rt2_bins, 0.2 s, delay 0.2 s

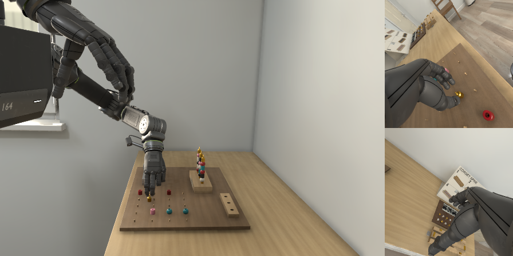R 434 -308 377, 0 0 -100, 100 0 0, 81, tips 13 -10 103, 18 89 104, 3 90 105, -11 90 102, -24 88 86. L 415 132 49, 0 0 -100, -26 96 0, 22, tips 13 -22 105, 20 -57 105, 5 -57 105, -8 -34 56, -18 -33 50. Base. Camera 608 -710 416, -8 98 -20, 100 9 3

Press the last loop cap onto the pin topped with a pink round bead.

0 128 128 128 128 128 128 0 128 128 128 128 128 128 128 128 128 128 128 128 128 128 128 128 128 119 127 128 127 186 128 128 128 128 128 128 128 128 128 128 128 128 128 128 128 128 128 128
